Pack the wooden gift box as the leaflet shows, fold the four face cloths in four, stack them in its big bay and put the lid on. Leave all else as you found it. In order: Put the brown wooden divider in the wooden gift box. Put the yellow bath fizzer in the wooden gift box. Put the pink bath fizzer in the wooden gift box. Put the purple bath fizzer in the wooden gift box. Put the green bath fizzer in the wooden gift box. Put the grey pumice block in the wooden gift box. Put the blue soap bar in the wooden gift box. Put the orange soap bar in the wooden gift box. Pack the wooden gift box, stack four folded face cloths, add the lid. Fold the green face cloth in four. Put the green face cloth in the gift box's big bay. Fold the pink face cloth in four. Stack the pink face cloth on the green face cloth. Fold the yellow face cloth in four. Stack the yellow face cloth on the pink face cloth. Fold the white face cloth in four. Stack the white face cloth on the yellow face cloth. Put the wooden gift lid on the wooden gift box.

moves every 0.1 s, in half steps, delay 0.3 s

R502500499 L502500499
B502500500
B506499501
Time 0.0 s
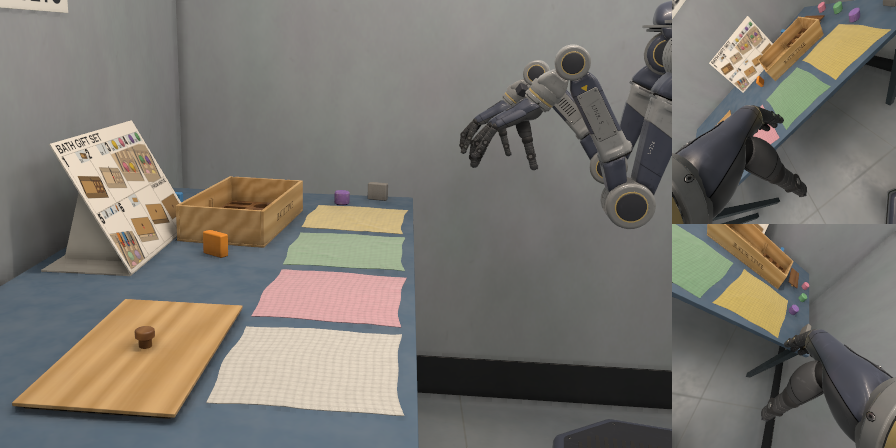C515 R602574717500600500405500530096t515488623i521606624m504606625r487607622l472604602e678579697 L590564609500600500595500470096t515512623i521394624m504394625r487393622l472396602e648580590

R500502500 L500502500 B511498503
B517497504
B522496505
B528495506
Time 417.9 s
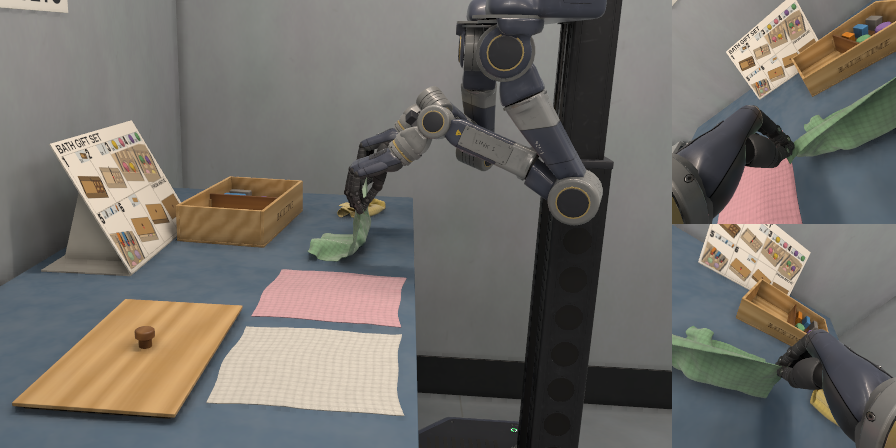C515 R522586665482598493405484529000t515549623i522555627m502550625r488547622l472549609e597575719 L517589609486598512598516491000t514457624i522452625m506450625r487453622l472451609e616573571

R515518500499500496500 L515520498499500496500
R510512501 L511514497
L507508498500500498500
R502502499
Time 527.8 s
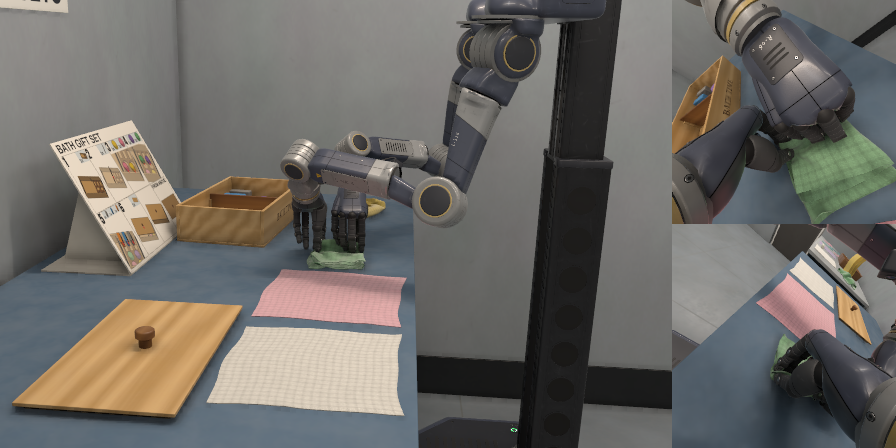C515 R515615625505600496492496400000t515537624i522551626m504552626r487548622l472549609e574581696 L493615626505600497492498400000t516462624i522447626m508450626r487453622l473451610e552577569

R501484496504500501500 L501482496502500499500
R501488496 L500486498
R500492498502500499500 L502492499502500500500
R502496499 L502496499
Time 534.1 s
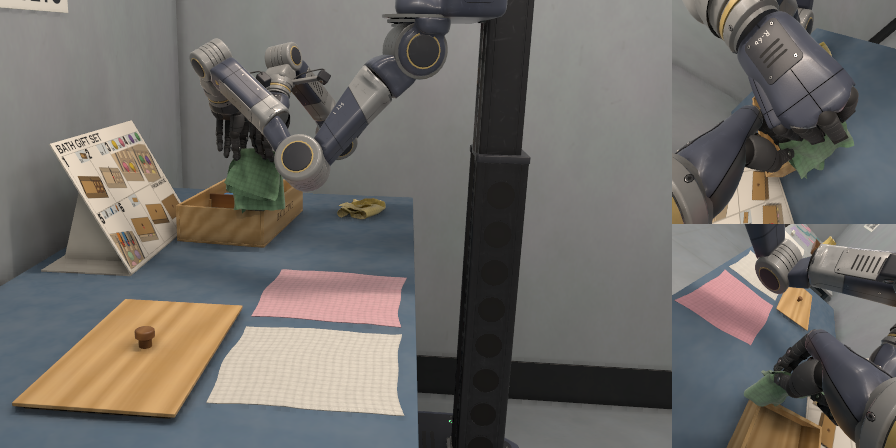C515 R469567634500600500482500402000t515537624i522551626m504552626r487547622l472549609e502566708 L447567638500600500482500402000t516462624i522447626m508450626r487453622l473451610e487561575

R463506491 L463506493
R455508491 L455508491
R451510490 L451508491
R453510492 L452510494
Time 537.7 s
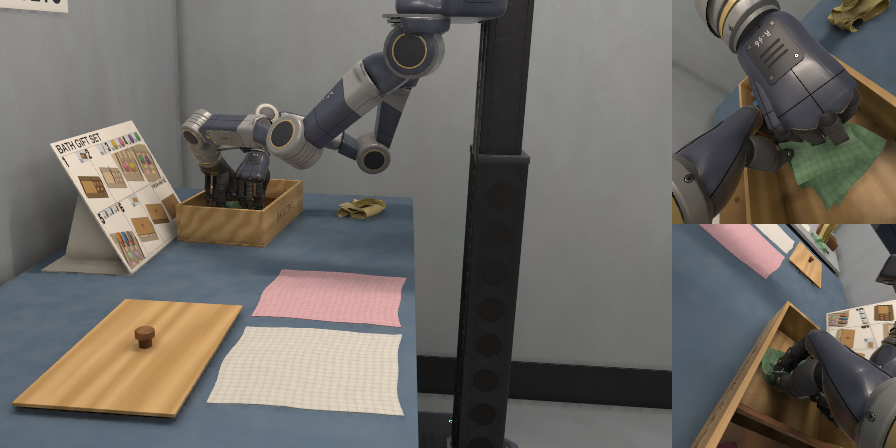C515 R454607675500600500482500402000t515537624i522551626m504552626r487547622l472549609e527577715 L432607679500600500482500402000t516462624i522447626m508450626r487453622l473452610e482555604

R501508502 L501508502
R502502500
hold
hold
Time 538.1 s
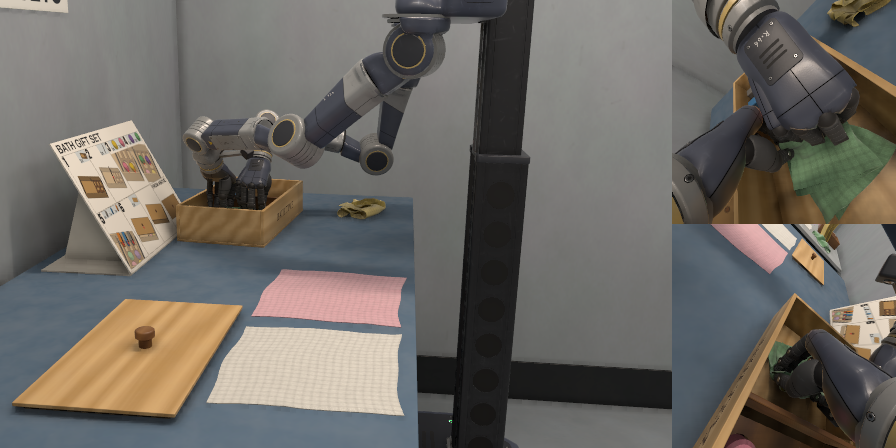C515 R455611677500600500482500402000t515537624i522551626m504552626r487547622l472549609e529578715 L433611681500600500482500402000t516462624i522447626m508450626r487453622l473452610e482555606

hold
R503498497501498504500 L503494495501498504500e498506483
R503492495501494511500 L504486491502496509500
R504488491502490515500 L504478484501492513500
R505484489502488517500 L504472483502490515500
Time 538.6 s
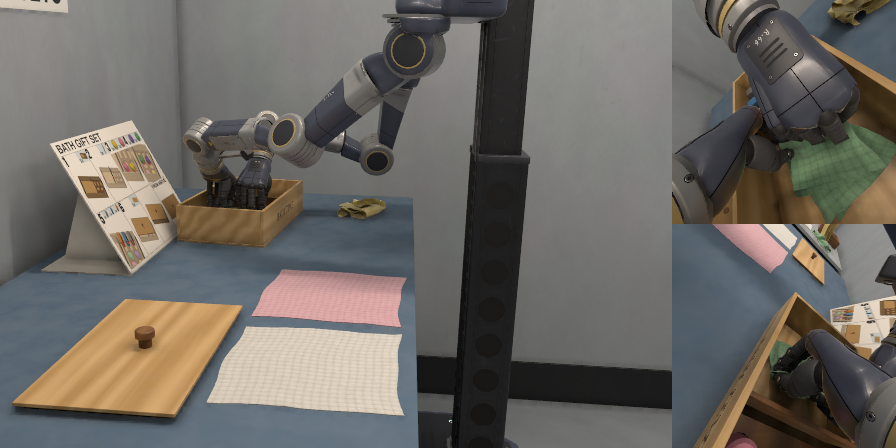C515 R455611677500600500482500402000t515537624i522551626m504552626r487547622l472549609e529578715 L432611681500600500482500402000t516462624i522447626m508450626r487453622l473452610e482555607

R505484489503488519500 L504472483502490517500
R502484490503488519500 L505472481502490517500
R505486489500486516500 L505474479502488517500
R505488489501482513500 L505478479500484515500
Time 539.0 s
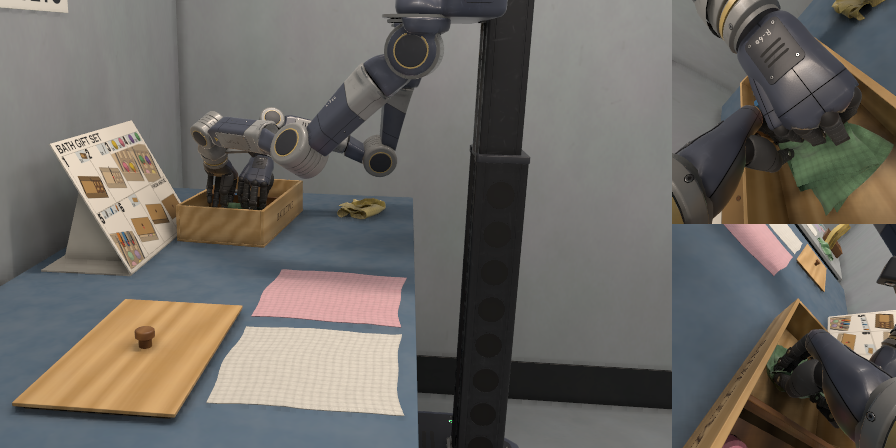C515 R455608676490599501488500401000t515537624i522551626m504552626r487547622l472549609e531579714 L433607679491600501487500401000t516462624i522447626m508450626r487453622l473452610e485559599

R503492488500478506500 L506482475499480510500
R503494488499476504500 L505488470500476506500
R503496488499478504500 L505492466501474504500
R503496488500478502500i496479490 L506492469500474502500
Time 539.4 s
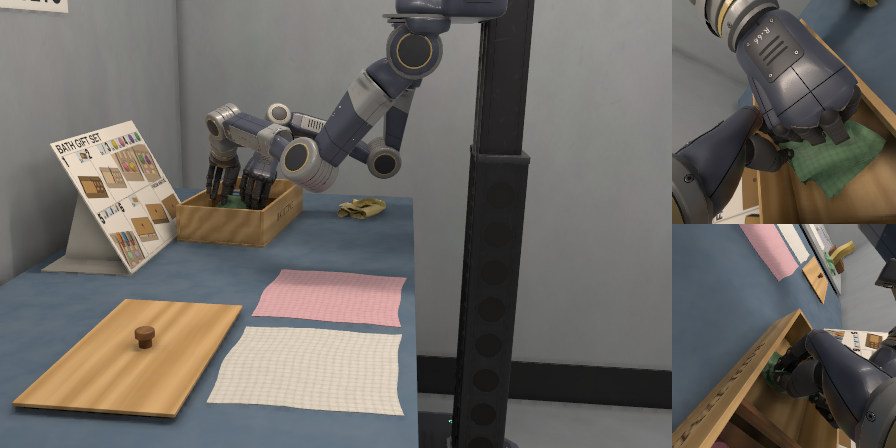C515 R455605673477597500499500400000t515537624i522551626m504552626r487547622l472549609e533579713 L433601674478598500497500400000t516462624i522447626m508450626r487453622l473452610e490565592

R504496491500482502500 L506492475500480502500
R503498495500486502500 L503496480500486502500
R501500496m501489494 L502500490500492502500
hold
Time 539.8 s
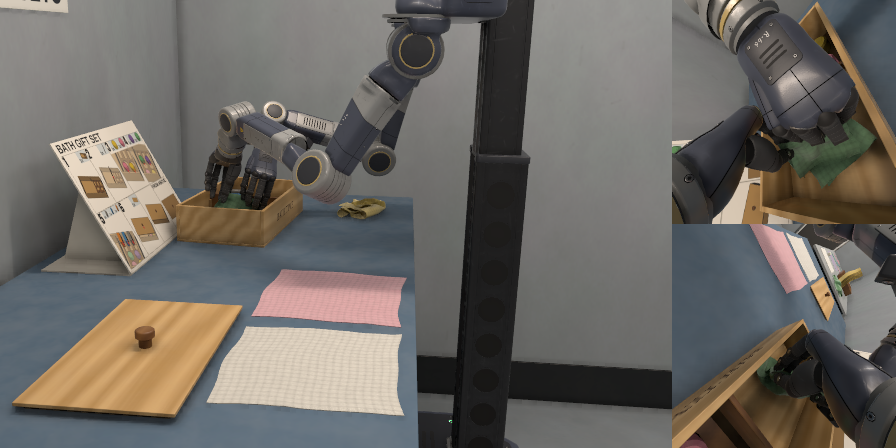C515 R455604671475597495517500401000t515537624i522551626m504552626r487547622l472549609e529578715 L434598667475597496516500401000t516462624i522447626m508450626r487453622l473452610e496570588

L502500500498500500500
hold
hold
hold
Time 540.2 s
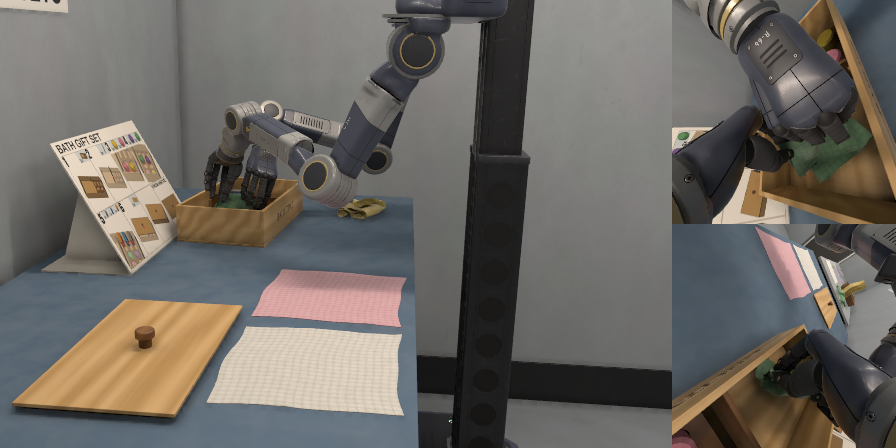C515 R455603670475597494523500403000t515537624i522551626m506551626r487547622l472549609e528577716 L434597665474597495523501403000t516462624i522447626m508450626r487453622l473452610e499572587

L500500498
R501500494500506498500 L499502498500506500500
R499502487500514498500 L495504497500514498500
R495502480501522496500 L491506496501524496500
R492502475501526496500 L489508495500530494500
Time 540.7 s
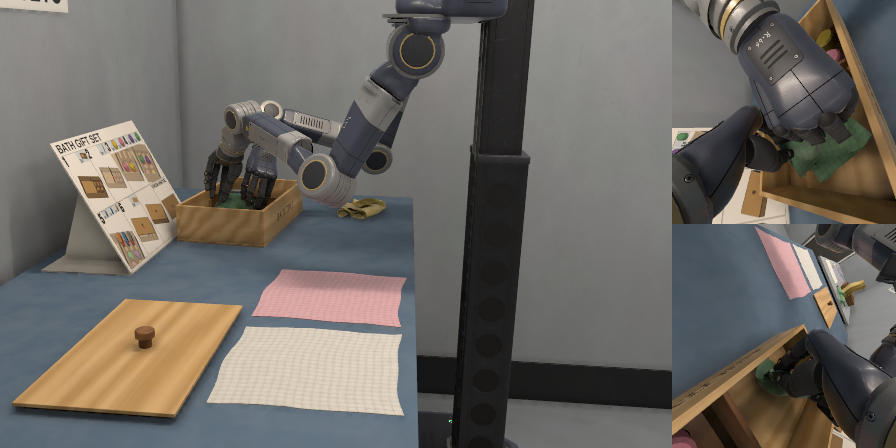C515 R455603670475597494522500403000t516537624i523551626m506551626r487547622l472549609e528577716 L434597665475597494522500403000t516462624i522447626m508450626r487453622l473451610e498571587

R490504475501528494500 L486510497500530492500
R491504477500528492500 L488512499501528490500
R491508479499526489500 L490516499499526489500
R490512481499524487500 L492520500499522487500
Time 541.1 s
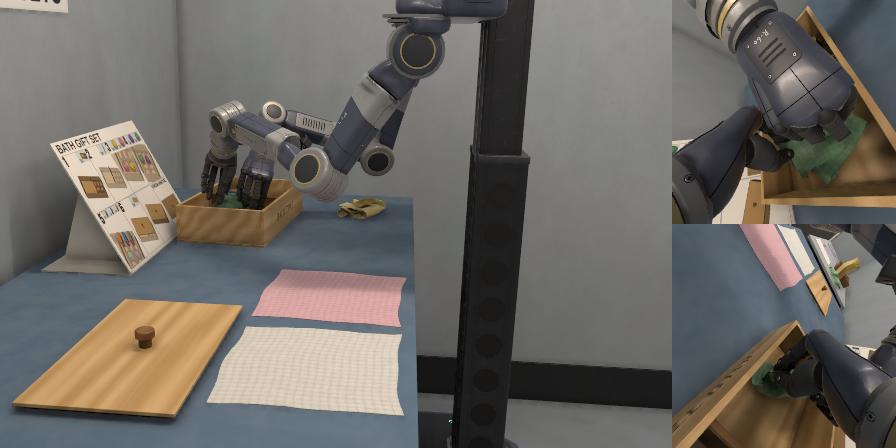C515 R454604665478597499506500400000t515537624i523551626m506551626r487547622l472549609e528578714 L432599664478597498504499400000t516462624i522447626m508450626r487453622l473452610e494568586

R493510486499520489500 L494520500499516487500
R496508491498514491500 L496514501500512492500
L500506500
R500502498
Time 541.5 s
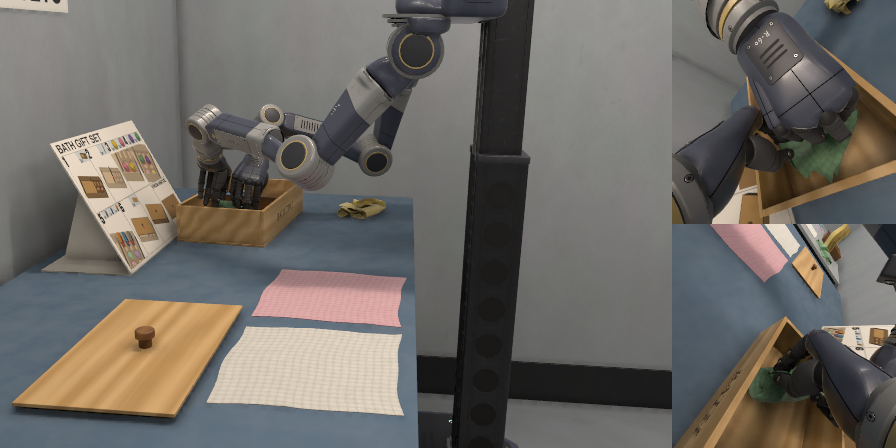C515 R452606661487599502486500401000t515537624i522551626m506551626r487547622l472549609e527578712 L429603664487599501485499401000t516462624i521447626m508450626r487453622l473452610e487563589

hold
hold
hold
R504502507 L504502507
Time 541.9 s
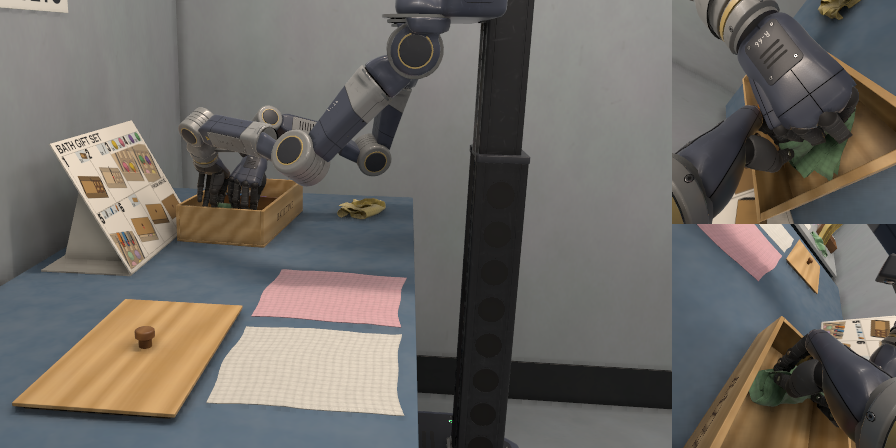C515 R451606660490599502482500402000t515537624i522551626m506551626r487547622l472549609e526578712 L429604664489599502481500402000t516462624i521447626m508450626r487453622l473452610e485561591

R507502514500500498500 L507504514499500498500
R507502520 L507506520
R508504527499500498500e506500510 L508506527499500496500
R509504529499500496500 L509508529
R509504529499500496500 L511508530500500498500
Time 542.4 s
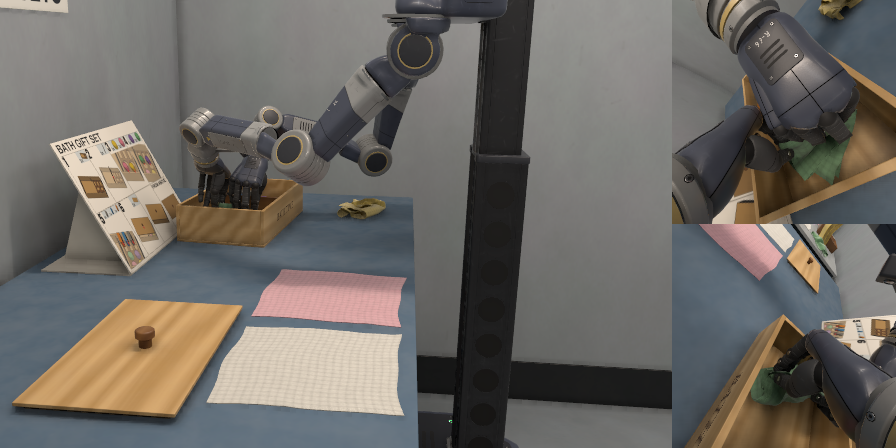C515 R452606662490599502482500402000t515537624i522551626m506551626r487547622l472549609e526578712 L430604666490599502482500402000t516462624i521447626m508450626r487453622l473452610e485561592

R510508527499500496500 L510510527501500496500
R509512523499500496500 L509512523499500496500
R509514521499500496500 L507516520499500496500
R509514523500498494500 L507518520499498496500
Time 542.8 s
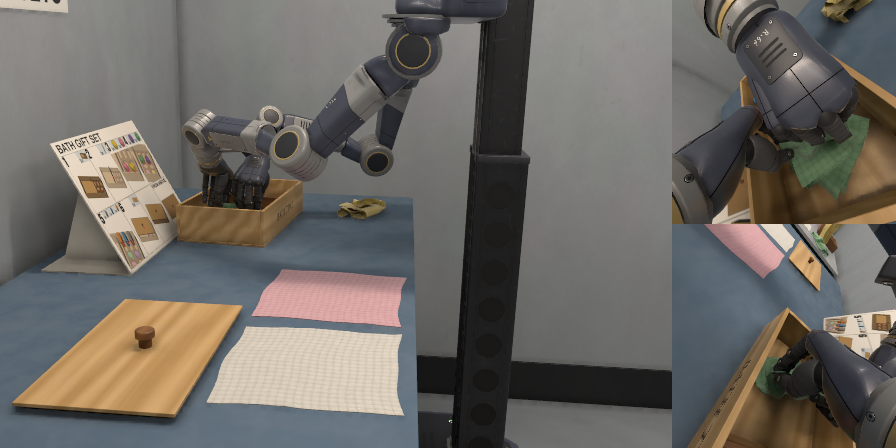C515 R453607668493600501482500402000t515537624i522551626m506551626r487547622l472549609e528578713 L431606672493600501482500402000t516462624i521447626m508450626r487453622l473451610e484559596

R507514522500498494500 L507518520499498496500
R507512520501500496500 L508518518499498496500
R506510516501500496500 L506514516
R505508512 L505510512500500498500
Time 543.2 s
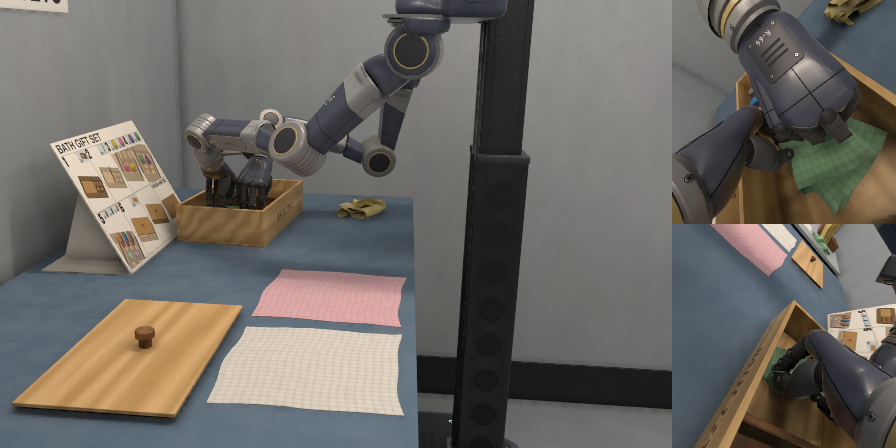C515 R455610673497600500483499402000t515537624i522551626m506551626r487547622l472549609e530578714 L433609677497600500482500402000t516462624i521447626m508450626r487453622l473452610e483558600

R502506507500498498500
L502502500
R502500499500500500500 L502500500500500500500
hold
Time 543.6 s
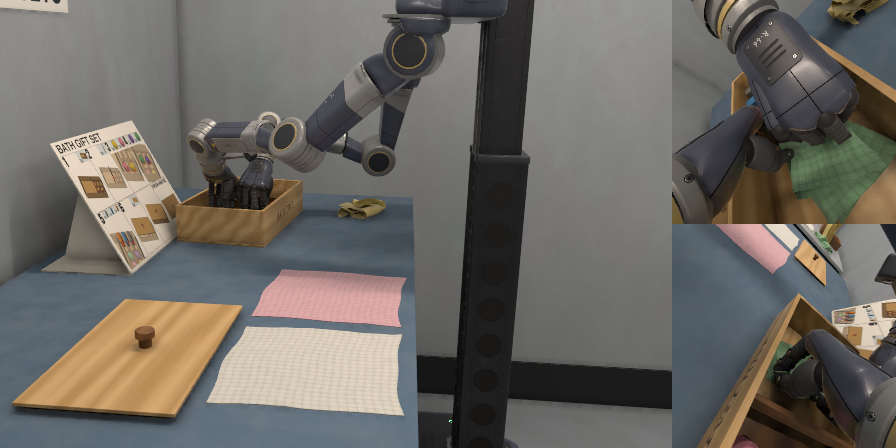C515 R456612677499600500483500401000t515537624i522551626m506551626r487547622l472549609e530578714 L434612681499600500483500401000t516462624i521447626m508450626r487453622l473452610e483556604

L502500499
hold
hold
hold
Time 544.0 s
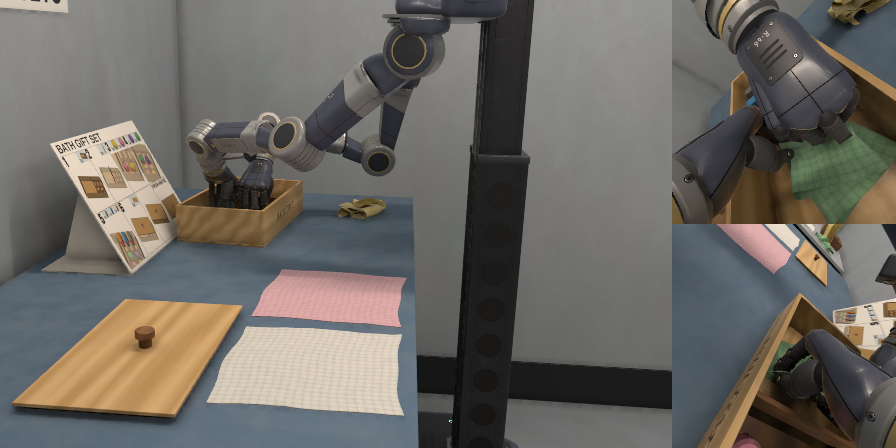C515 R456612677500600500483500401000t515537624i522551626m506551626r487547622l472549609e530578714 L434612681500600500483500401000t516462624i521447626m508450626r487453622l473452610e483556605

Lt503468485i498520491m497510495r500499500l500498500
L500500498t501482492i499509495m497502497r500493500l499495500
Lt500499499i500495500m497493499r500488500l499490500
Lt500506500i500492499m498489499l499489500
Lt500508501i500493499m498491500r500491500l500492500
Lt500508501i500494498m499494500l500494500
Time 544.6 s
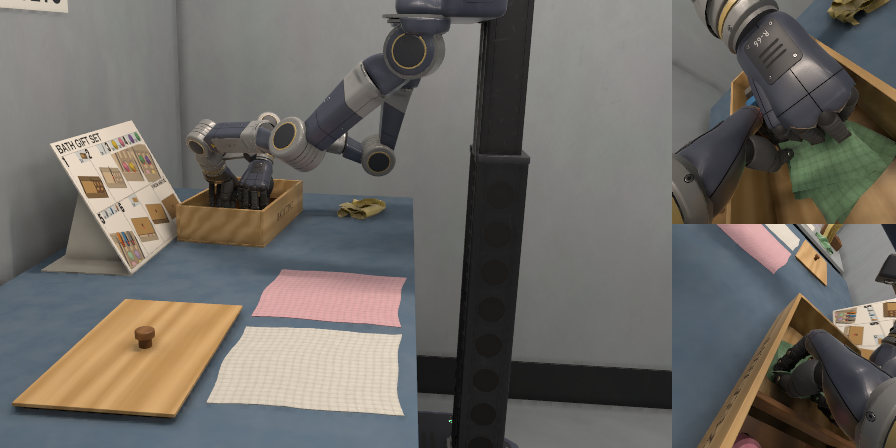C515 R456612677500600500483500401000t515537624i522551626m506551626r487547622l472549609e530578714 L434612681500600500483500401000t515461624i521446626m506448626r487449622l472448609e483556604

Lt500503500i500498499m499499500l501496500
Li500500501
L502500499t500499500i500501501m500501500
L503500497
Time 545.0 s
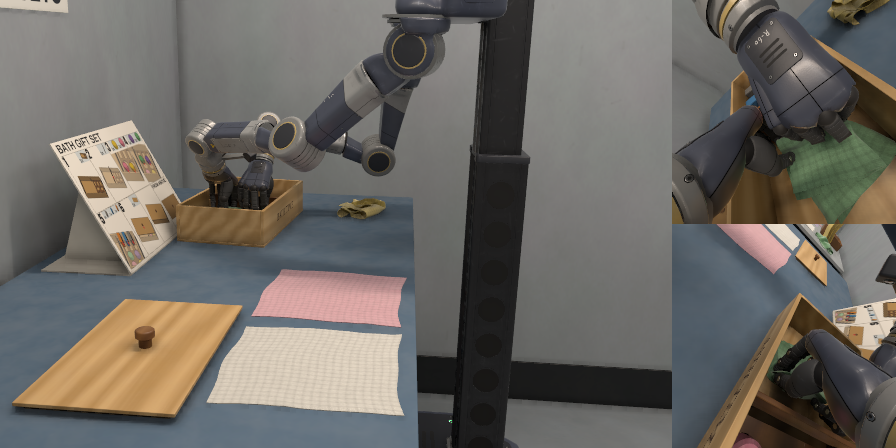C515 R456612677500600500483500401000t515537624i522551626m506551626r487547622l472549609e530578714 L434612681500600500483500401016t515468624i521438625m504438625r487438622l472438609e483556604

L501500494i500501500
L501500494
L501498494t500507500i500494500m500493500r500493500l500493500
L500496494
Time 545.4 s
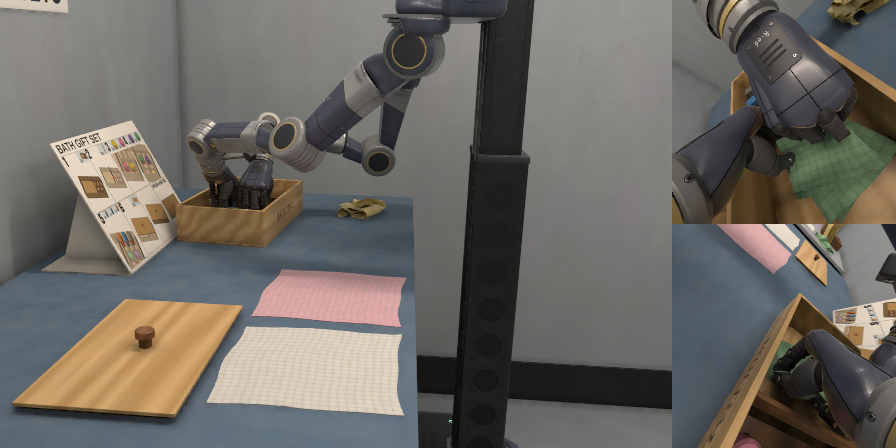C515 R456612677500600500483500401000t515537624i522551626m506551626r487547622l472549609e530578714 L434612680500600500483500401014t515468624i521438626m504439625r487438622l473436609e483556604

L500492494
L499488496
L500486494i500499500
L498482491500504500500
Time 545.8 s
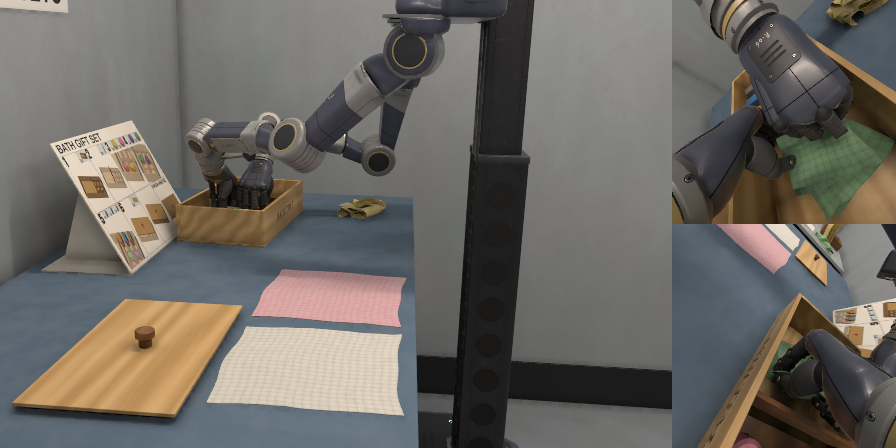C515 R456612677500600500483500401000t515537624i522551626m506551626r487547622l472549609e530578714 L434611679500600500483500401027t515474624i521433626m504432625r487431622l473429609e483557603

L499478489502506500500
L497476489504508501500
L494480484502510500500
L491488477501510502500e489488487
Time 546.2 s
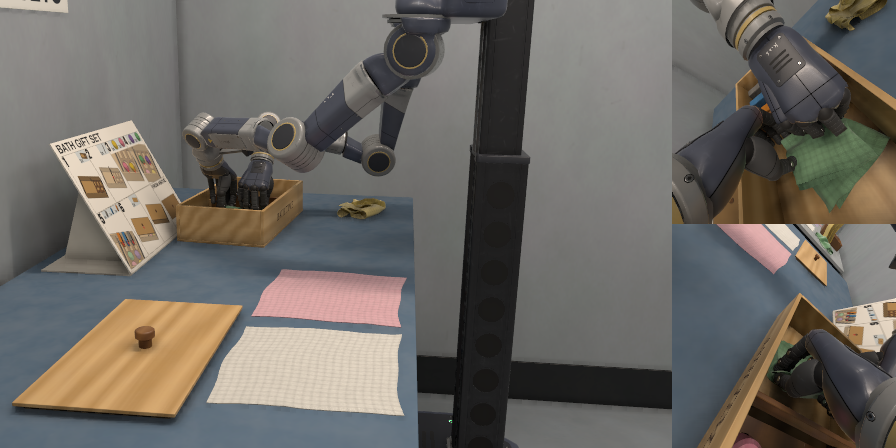C515 R456612677500600500483500401000t515537624i522551626m506552626r487547622l472549609e530578714 L433608678500600500481500402028t515475624i521432626m504432625r487431622l473429609e482556602

L491498471503512503500
L490506466504512501500
L493514471502510500500
L496520483502506500500
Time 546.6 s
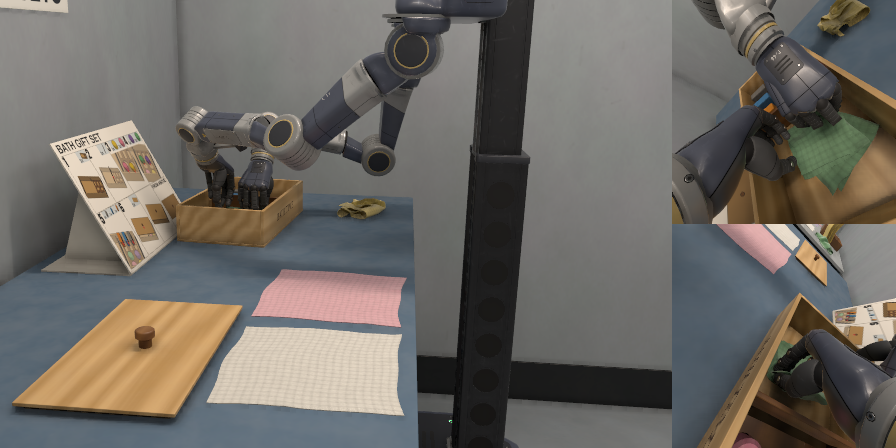C515 R456612677500600500483500401000t515537624i522551626m506551626r487547622l472549609e530578714 L431604674498600502474502403028t515475624i521432626m504432625r487431622l473429609e481554600

L498526491
L500530494
L499526496
L501520496
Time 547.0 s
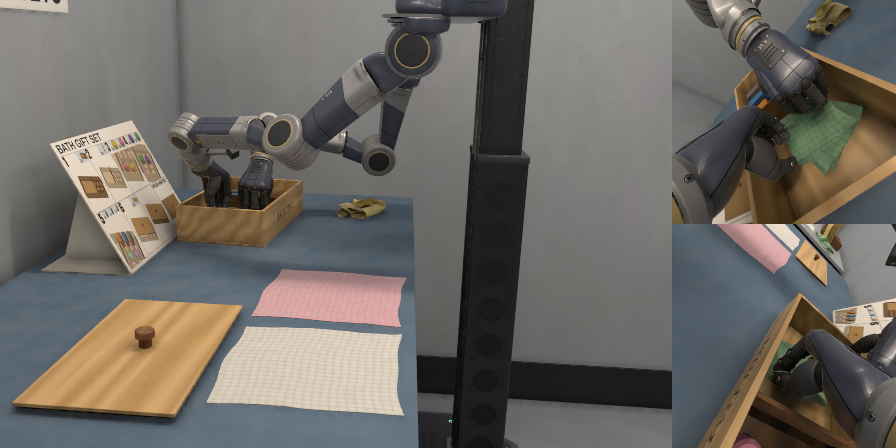C515 R456612677500600500483500401000t515537624i522551626m506551626r487547622l472549609e530578714 L429607669498600504468504405028t515475624i521432626m504432625r487431622l473429609e480554598

L500514498
hold
hold
hold
